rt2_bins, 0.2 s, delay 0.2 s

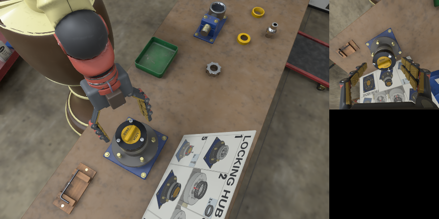R 471 -336 176, 21 -18 -96, 58 82 -2, 108. Camera 629 -487 726, -13 38 -91, 94 35 1

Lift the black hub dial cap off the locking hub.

0 130 127 120 129 128 128 104
